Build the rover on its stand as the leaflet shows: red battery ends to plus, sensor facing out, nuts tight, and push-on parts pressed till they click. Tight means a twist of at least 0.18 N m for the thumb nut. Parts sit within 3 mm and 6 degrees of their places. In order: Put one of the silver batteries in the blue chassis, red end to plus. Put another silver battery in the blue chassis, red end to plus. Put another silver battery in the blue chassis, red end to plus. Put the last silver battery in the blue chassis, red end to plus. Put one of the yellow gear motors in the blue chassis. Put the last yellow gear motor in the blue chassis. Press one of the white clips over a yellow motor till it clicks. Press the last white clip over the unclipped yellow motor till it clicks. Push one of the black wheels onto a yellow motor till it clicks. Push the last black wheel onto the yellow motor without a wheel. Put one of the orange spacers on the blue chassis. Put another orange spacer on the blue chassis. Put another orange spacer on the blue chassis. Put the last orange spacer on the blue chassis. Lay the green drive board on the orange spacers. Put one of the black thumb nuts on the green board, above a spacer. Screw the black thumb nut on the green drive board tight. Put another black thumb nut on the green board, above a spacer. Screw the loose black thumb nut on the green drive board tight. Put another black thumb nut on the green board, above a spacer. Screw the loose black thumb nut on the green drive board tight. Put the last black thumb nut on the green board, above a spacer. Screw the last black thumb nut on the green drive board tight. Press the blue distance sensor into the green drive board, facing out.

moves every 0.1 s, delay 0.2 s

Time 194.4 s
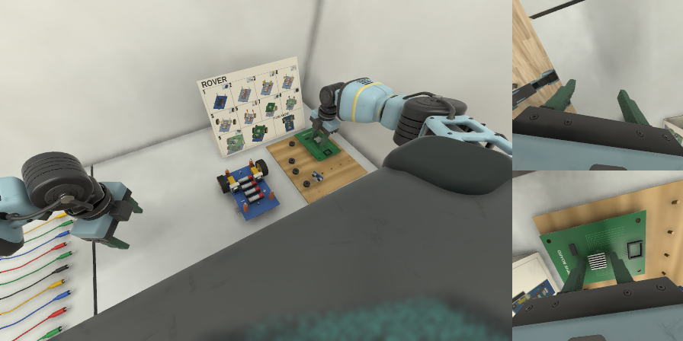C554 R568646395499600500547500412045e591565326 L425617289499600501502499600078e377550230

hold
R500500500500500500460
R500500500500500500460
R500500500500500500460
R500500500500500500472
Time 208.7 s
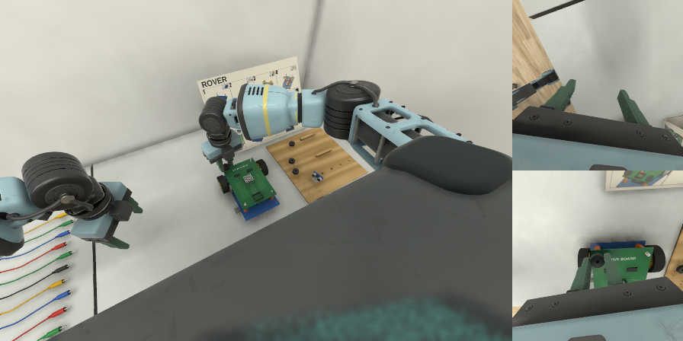C554 R477630348500600500580500561024e551561331 L425617289499600501502499600078e377550230

R500503500
hold
R500501500
hold
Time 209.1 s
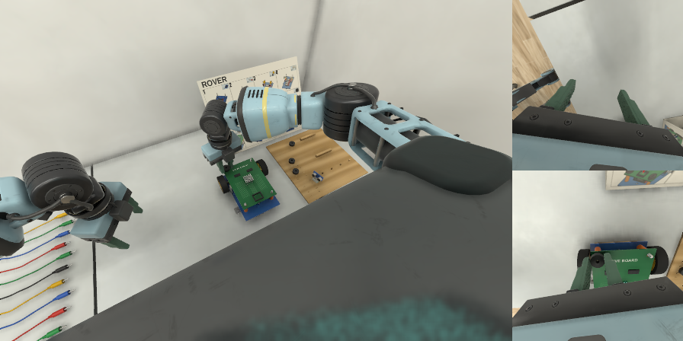C554 R477632348500600500580500561024e551562331 L425617289499600501502499600078e377550230

R500501500500504500500e499497501
R500501500500523500500e499498500
R500500500500544500500
R500500500500553500500
R500500500500555500500
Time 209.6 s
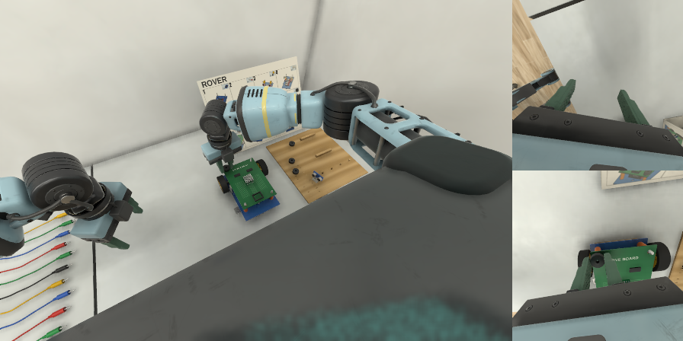C554 R477632348500600500588500548024e551561331 L425617289499600501502499600078e377551230

R500500500500555500500e500503500
R500500500500555500500
R500500500500555501500
R500500500500555501500e501503499
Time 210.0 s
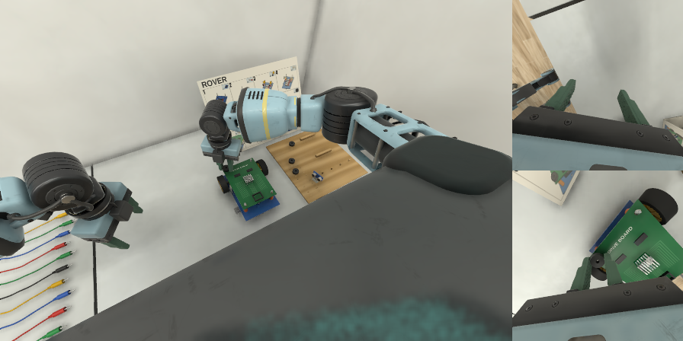C554 R477632348500600500595500469024e551563331 L425617289499600501502499600078e377551230

R500500500500555501500
R500500500500555500500
R500500499500555500500
R500500499500555501500e501504499
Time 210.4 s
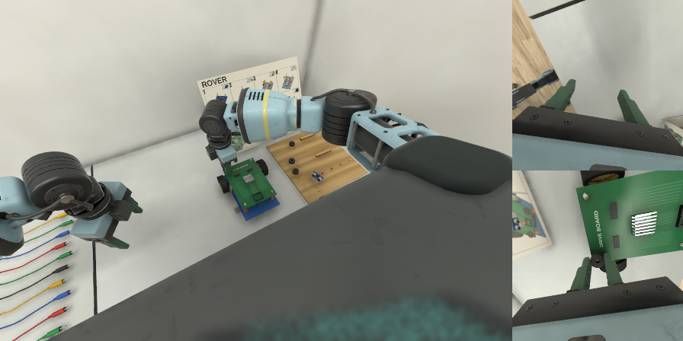C554 R477632348500600500541500409024e551565330 L425617289499600501502499600078e377550230

R500500499500555501500
R500500499500555500500
R500500499500555500500
R500500499500555500500e500505499
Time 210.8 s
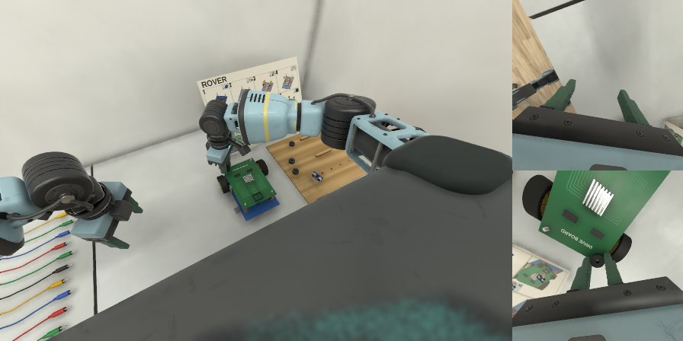C554 R477632348499600500460500408024e552567329 L425617289499600501502499600078e377550230

R500500499500555500500
R500500499500554501500
R500500499500555501500e500506498
R500500499500555501500
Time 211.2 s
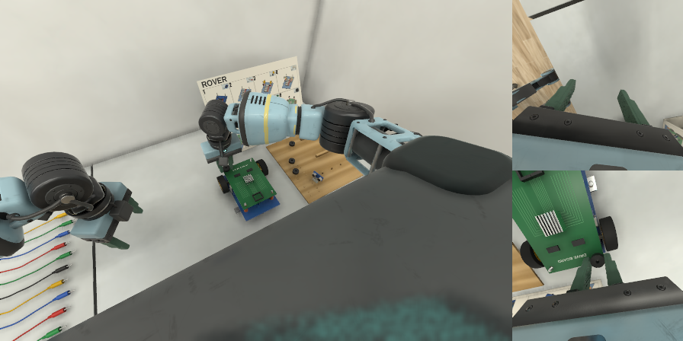C554 R477632348500600500405500468024e552570328 L425617289499600501502499600078e377550230

R500500499500555501500
R499500499500555501500e500507497
R499500499500555501500
R499500499500554501500
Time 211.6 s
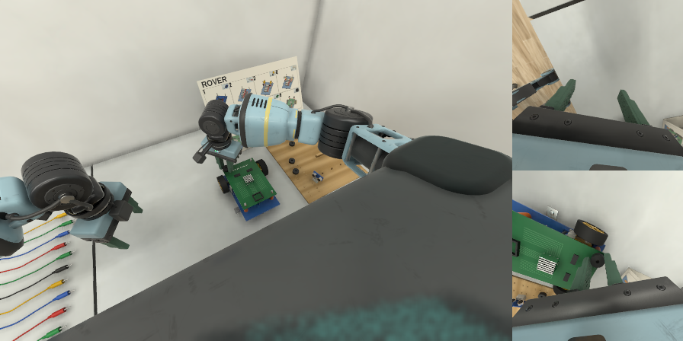C554 R477632348500600500412500548024e552573327 L425617289499600501502499600078e377550230

R499500500500554501500e500508496
R499500500501547501510
R499499500501509501509
R500500500500467500500
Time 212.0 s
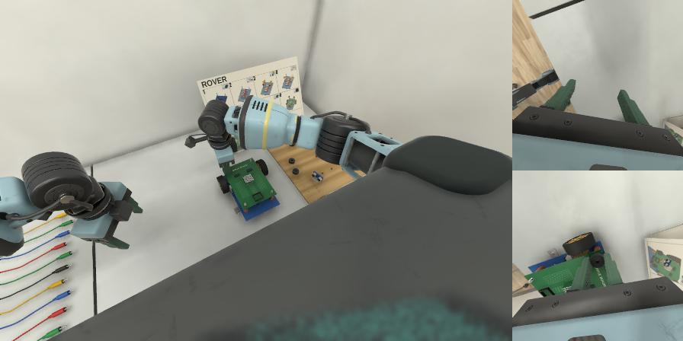C554 R477632348501600500476500597024e551576326 L425617289499600501502499600078e377550230

R501500501500447500500e502490505
R500500500500443500500
R500499500500444500500
R500500500500444499500
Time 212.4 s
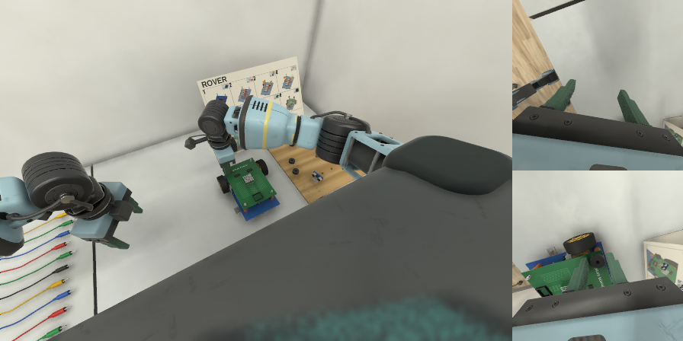C554 R477632348500600500451500587033e551575326 L425617289499600501502499600078e377550230

R500500501500444500500e500490504
R500500500500443500500
R501500500500443499500
R500501499500444499500
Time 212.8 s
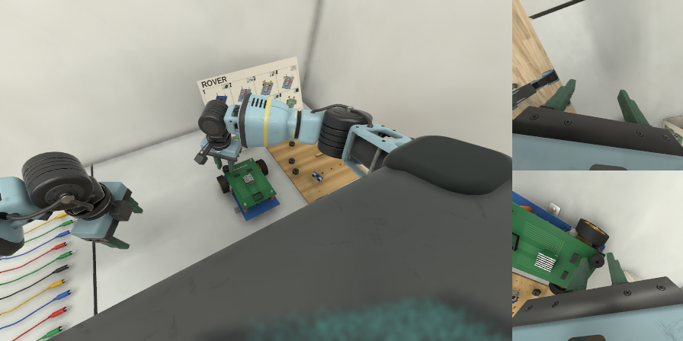C554 R477632348500600500402500521033e552572328 L425617289499600501502499600078e377551230

R499500500500444500500
R500500500500444500500e500491504
R500499500500443499500
R500500500500443499500
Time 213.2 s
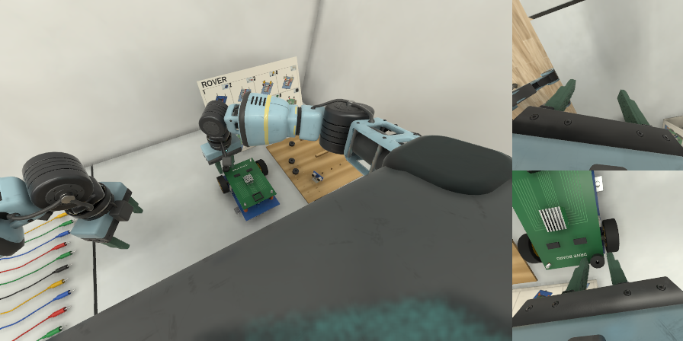C554 R477632348500600501420500440033e552570329 L425617289499600501502499600078e377551230

R500500500500444500500
R500500500500444500500
R500500500500444499500e499492502
R500500500500444499500
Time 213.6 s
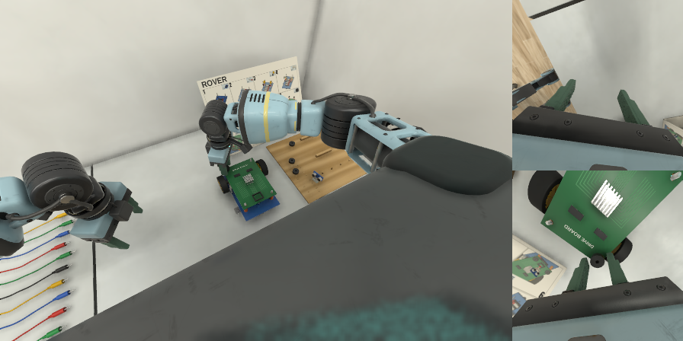C554 R477632348499600500493500400033e552566330 L425617289499600501502499600078e377550230

R500499500500443500500
R500500499500444500500
R501500500500444500500e499494501
R500500500500444499500
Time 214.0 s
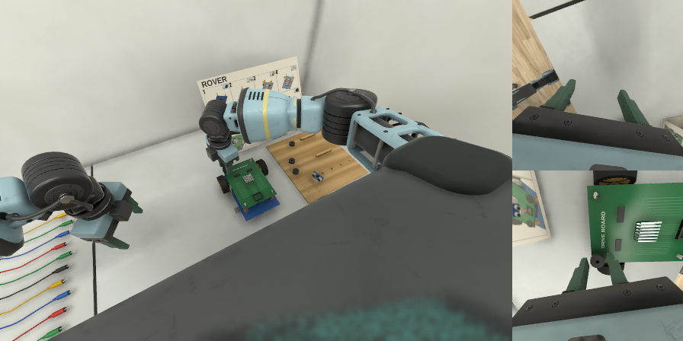C554 R477632348500600500571500429033e551564330 L425617289499600501502499600078e377550230

R500500500500444500500
R500501499500444500500
R501500501500443500500e499494502
R500500501500443500500
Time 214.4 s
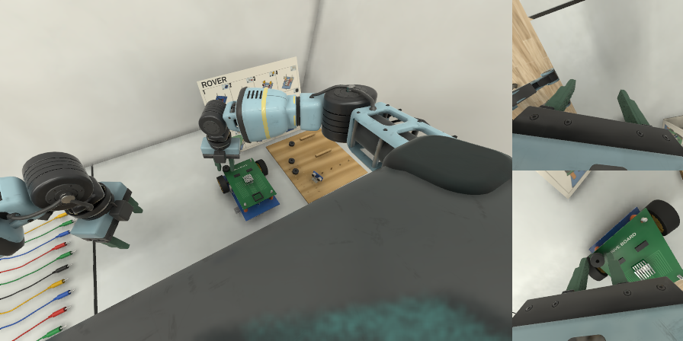C554 R477632348500600500600500507033e551562331 L425617289499600501502499600078e377551230

R500500500500444500500
R500500500500448500500
R500500500500467500500
R500500500500488500500
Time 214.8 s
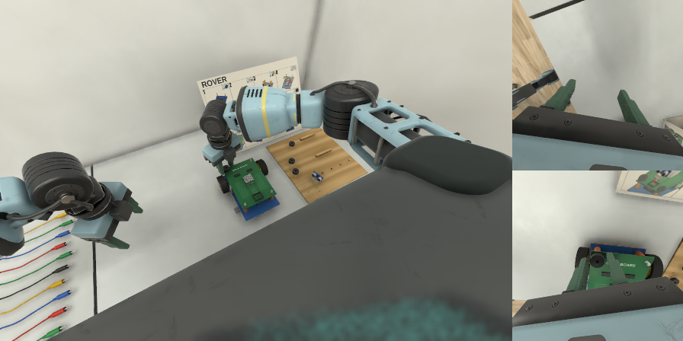C554 R477632348500600500561500580033e551560331 L425617289499600501502499600078e377551230

hold
hold
R500500500500524500467e499498500
R500500500500548500500
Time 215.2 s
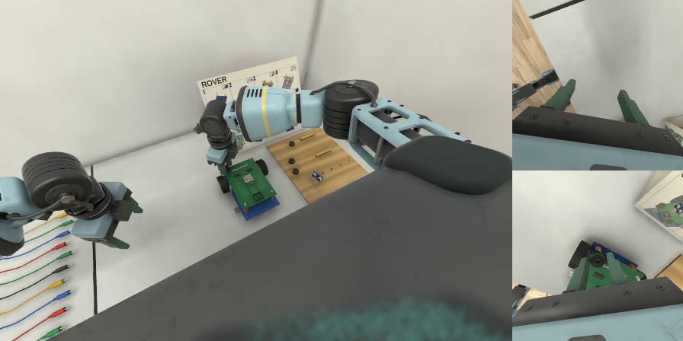C554 R477632348500600500534500594033e551560331 L425617289499600501502499600078e377551230

R500500500500556500500
R500500500500556500500
R500500500500557500500e501503500
R500500500500557500500
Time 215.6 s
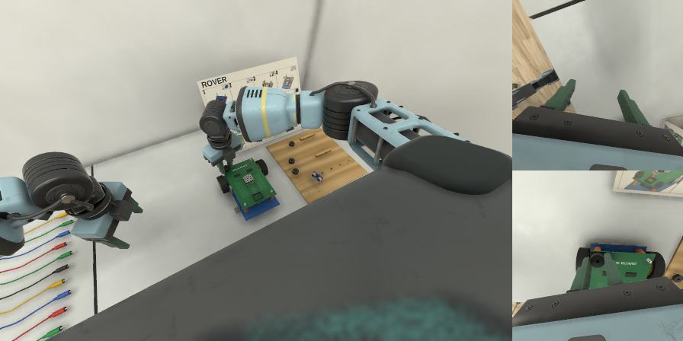C554 R477632348500600500579500561024e551561331 L425617289499600501502499600078e377551230

R500500500500557500500
R500500500500556500500e501503499
R500500500500556500500
R500500500500556500500
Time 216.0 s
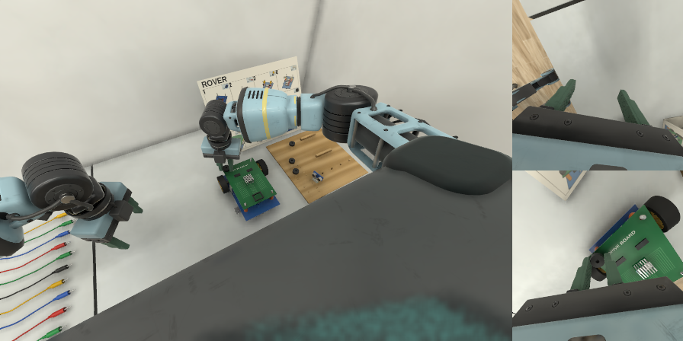C554 R477632348500600500598500480024e551563331 L425617289499600501502499600078e377550230

R500500500500557500500e501504499
R500500500500557501500
R500500500501556500500
R500500500501556500500e501504499
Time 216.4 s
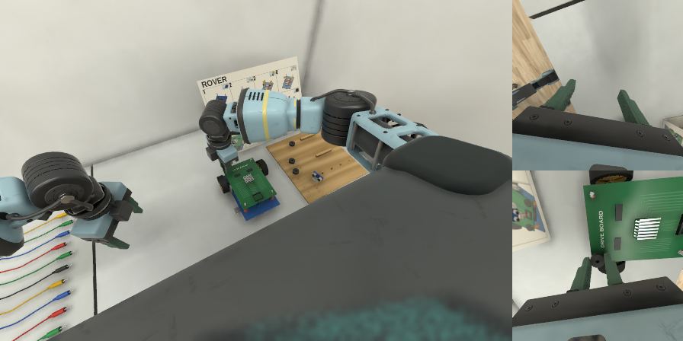C554 R477632348500600500549500413024e551565330 L425617289499600501502499600078e377550230

R500500499500557500500
R500500499500557501500
R500500499500556501500e501505498
R500500499500556500500
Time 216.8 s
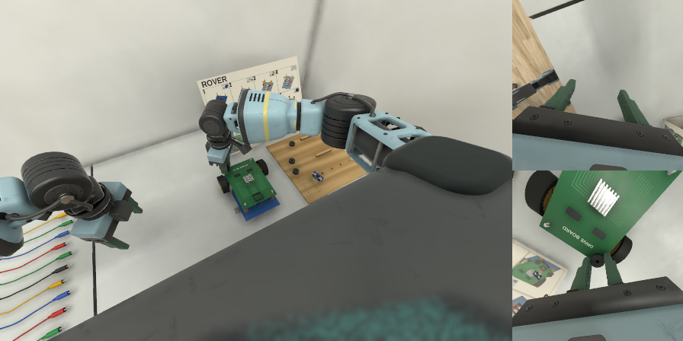C554 R477632348500600500467500406024e551567329 L425617289499600501502499600078e377550230

R500500499500556500500
R500500499500556501500
R500500499500557501500e501506498
R500500499500557501500
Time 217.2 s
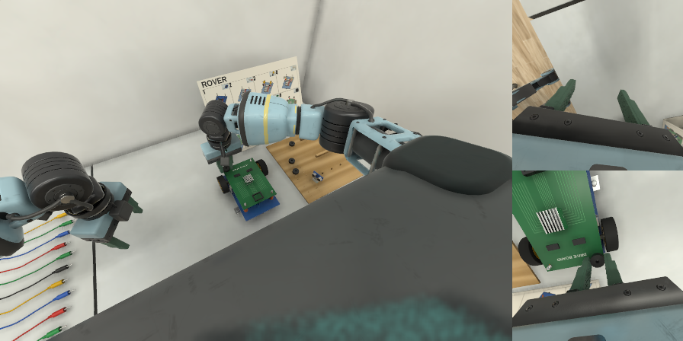C554 R477632348500600500407500463024e552570328 L425617289499600501502499600078e377550230

R500500499500556501500
R500500499500556501500e500507497
R499500499500556501500
R499500499500556501500
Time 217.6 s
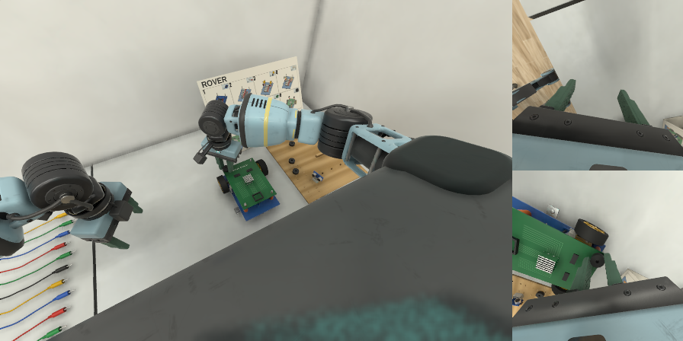C554 R477632348500600500411500546024e551573327 L425617289499600501502499600078e377550230

R499500499500557501500e501508497
R499500500501549501510
R499499500501509501509
R499499500500467501500
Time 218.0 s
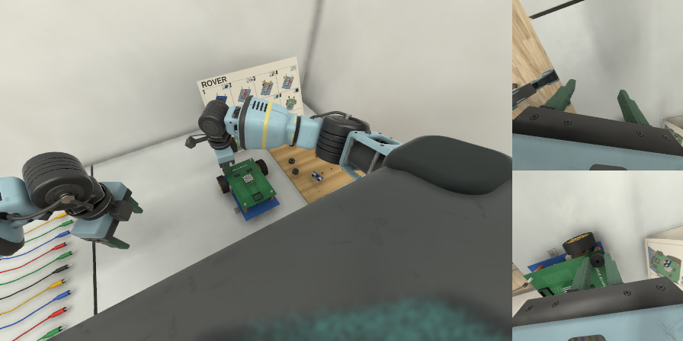C554 R477632348501600500476501597024e551576326 L425617289499600501502499600078e377551230

R500500500500447500500
R500500500500443500500e501490505
R500500501500444500500
R501500501500444499500
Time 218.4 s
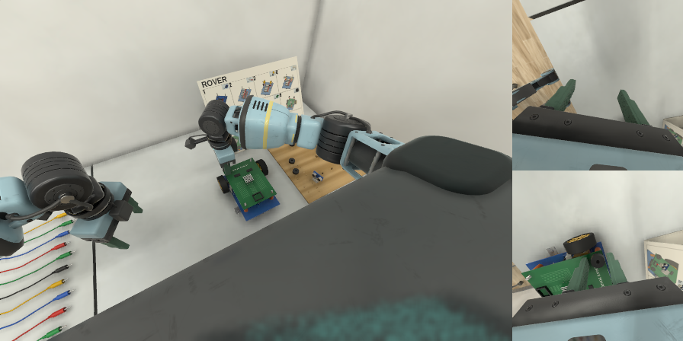C554 R477632348500600500451500587033e551576326 L425617289499600501502499600078e377550230

R500500500500444500500
R500500500500444500500e501490503
R500500500500443500500
R500500500500443500500
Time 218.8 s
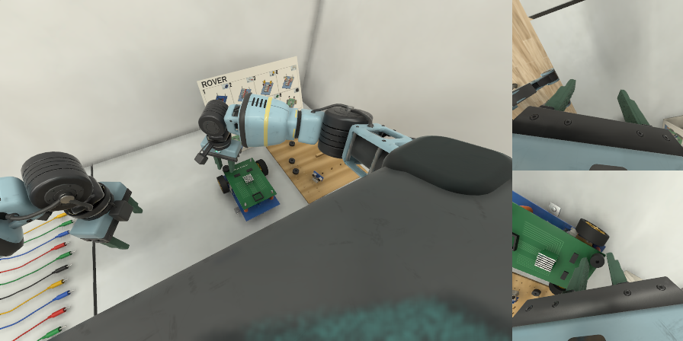C554 R477632348500600500402500521033e552572328 L425617289499600501502499600078e377550230

R500501499500444499500
R500499500500444499500e499492503
R500499500500444500500
R500500500500444500500
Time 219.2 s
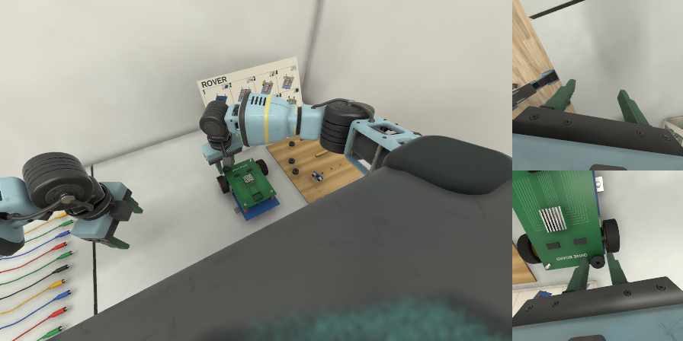C554 R477633348500600500420500439033e552569329 L425617289499600501502499600078e377551230

R500500500500443500500
R500500500500443500500e499492502
R500500500500444499500
R500500500500444500500
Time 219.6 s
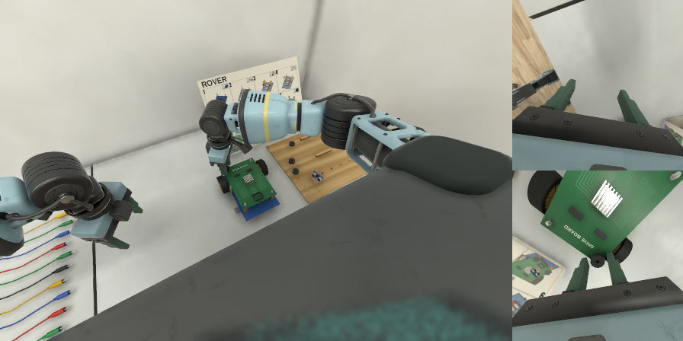C554 R477632348499600500493500400033e552567330 L425617289499600501502499600078e377550230

R500501499500444500500
R500500500500444500500
R500500500500443500500e499493502
R500500500501443500500
